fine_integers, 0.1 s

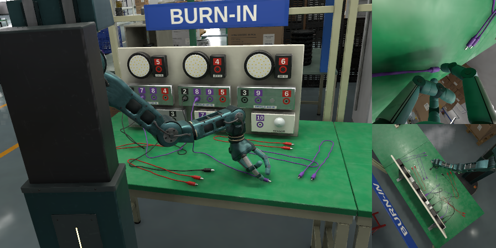R 237 -518 19, -42 -57 -71, -42 -57 71, 37, tips 0 30 106, 22 13 153, -21 12 153. Base. Camera -819 -360 676, 92 9 -39, 7 -100 -7
23656,-51766,1900,22571,-7440,-3133,3663,0,2994,10592,2174,1255,15275,-2149,1241,15275,0,0,0

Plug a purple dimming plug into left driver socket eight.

23661,-51781,886,22583,-7396,-3098,3663,0,2984,10598,2191,1241,15300,-2187,1239,15285,10,0,3
